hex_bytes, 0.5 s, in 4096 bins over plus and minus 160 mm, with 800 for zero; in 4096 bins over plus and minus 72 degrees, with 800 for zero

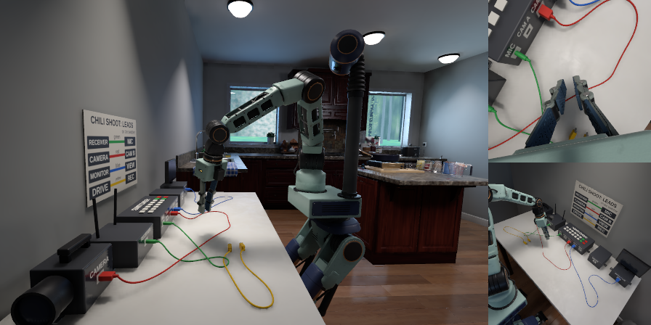R -136 246 853, -17 95 25, 64 -8 76, 18. Base. Camera 352, 0 10 100, 100 -2 0

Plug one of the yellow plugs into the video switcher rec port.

2996CC7465AF6EA9FADEB800800800
